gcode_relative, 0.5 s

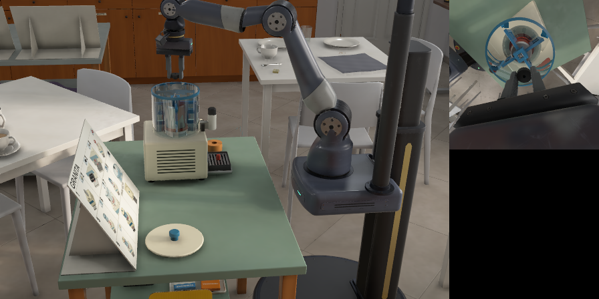R 551 -188 341, 0 -1 -100, 96 -27 0, 28. Base. Camera 622 1689 951, -11 -90 -43, -99 12 1

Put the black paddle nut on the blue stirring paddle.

G91 G1 X5.9 Y26.8 Z-32.0 A-0.2 B-0.4 C0.5 S0.0
